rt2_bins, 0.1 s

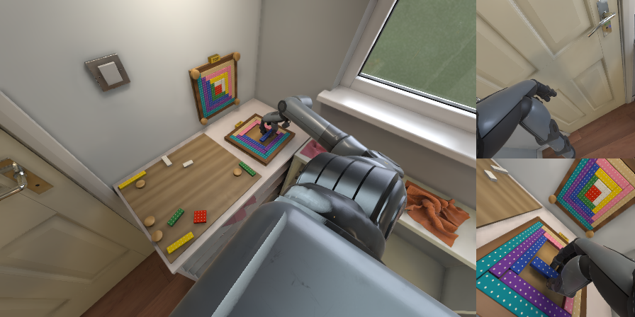R 396 -642 48, 0 -1 -100, 100 3 0, 17, tips 17 31 124, 25 65 125, 6 64 125, -14 43 57. L 495 471 236, 0 0 -100, -100 0 0, 96, tips 17 13 122, 29 -106 123, 6 -107 125, -18 -107 121. Base. Head -50 51. Camera 99 -59 639, 40 -49 -78, -77 -64 0

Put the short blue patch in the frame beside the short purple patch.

0 128 129 127 129 128 128 249 128 128 128 128 128 128 128 128 128 128 128 128 128 128 128 128 128 128 0 128 128 128 128 128 128 128 128 128 128 128 128 128 128 128 128 128
